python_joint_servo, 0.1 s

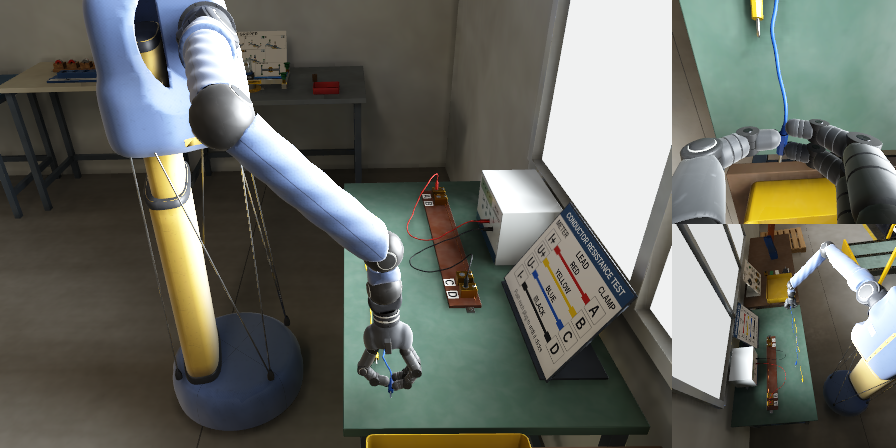R joints 39 92 -85 88 -41 -6 103, 395 -918 54, 4 -16 -99, 96 -26 8, 4, tips 0 -16 159, 15 11 160, -15 12 161. Torso joints 926. Base. Camera 100 -1806 1066, 16 84 -52, 98 -21 -3
arm.servo_j([0.676, 1.601, -1.479, 1.531, -0.720, -0.111, 1.793])
arm.gripper.move(0.004)
arm.move_thumb(0.000, -0.016, 0.159)
arm.move_index(0.015, 0.011, 0.160)
arm.move_middle(-0.015, 0.012, 0.161)
torso.move(0.926)
base.move(0.000, 0.000, 0.000)

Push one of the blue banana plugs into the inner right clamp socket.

arm.servo_j([0.683, 1.657, -1.467, 1.664, -0.636, -0.184, 1.971])
arm.gripper.move(0.000)
arm.move_thumb(0.000, -0.012, 0.157)
arm.move_index(0.015, 0.008, 0.159)
arm.move_middle(-0.015, 0.009, 0.159)
